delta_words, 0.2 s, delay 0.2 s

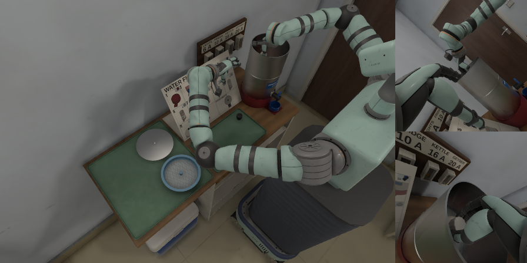R 308 752 935, 0 100 0, 12 0 99, 26, tips 14 21 104, 17 60 105, 3 60 105. L 142 715 768, 41 82 40, -59 57 -57, 81, tips 13 11 103, 18 -89 104, 4 -89 105. Base. Camera 1870, 0 83 55, 100 0 0

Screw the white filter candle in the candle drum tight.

R right 1 near 1 ccw 44 open 5t500497500i500502500m500503500 L right 1 away 1 tipaway 0t500500500i500500500m500500500 B500500500
